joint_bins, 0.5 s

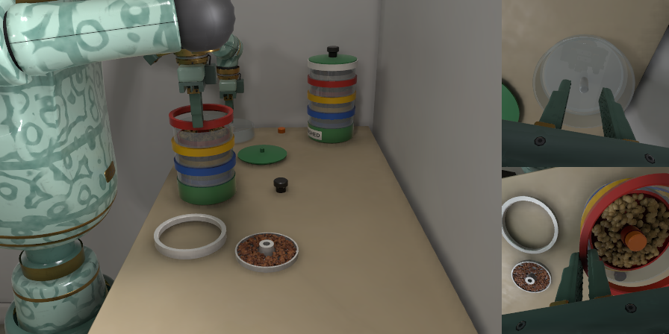R joints 101 -4 -94 102 -119 102 -106, 319 93 1020, 1 0 -100, 0 100 0, 8. L joints 74 87 -92 97 108 -79 33, 363 532 886, -1 1 -100, 1 100 1, 36. Torso joints 352. Base. Camera 432 -853 1324, -1 92 -40, 100 -1 -4

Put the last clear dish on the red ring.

124 128 124 128 125 124 130 13 115 113 123 110 120 149 119 22 128 128 128 128
